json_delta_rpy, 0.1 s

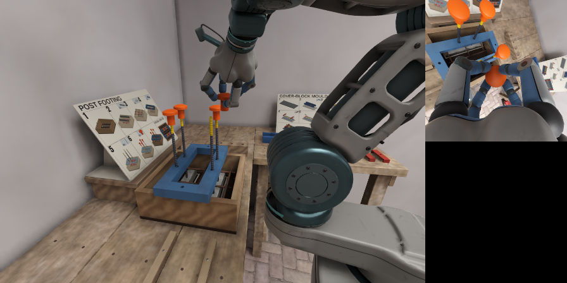R 442 -171 390, 43 -52 -74, -77 -64 0, 40, tips 0 -27 156, 20 0 154, 0 31 157, -24 0 156. Base. Camera 235 330 470, 41 -83 -37, -90 -43 -3

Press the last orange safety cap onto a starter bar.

{"arm": {"position": {"x": -0.2, "y": 0.9, "z": -1.4}, "rotation": {"roll": 0.0, "pitch": 0.1, "yaw": -0.2}, "grip": 0.16}}
